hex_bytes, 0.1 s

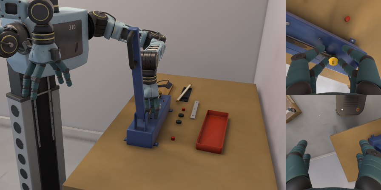R -269 336 853, 0 100 0, 57 0 82, 112, tips 19 -66 131, 19 66 131, -19 66 131, -19 -66 131. L 45 539 1114, 7 100 1, 18 0 -98, 36, tips 19 26 131, 19 -26 131, -19 -18 133, -19 17 133. Base. Camera 640, 1 38 92, 100 -3 0

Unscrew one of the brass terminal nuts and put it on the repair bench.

8008008008008008000008008008008008008008008008008008008007F17D37F682E80053EAD8800800800800800800800800800800800800800800800
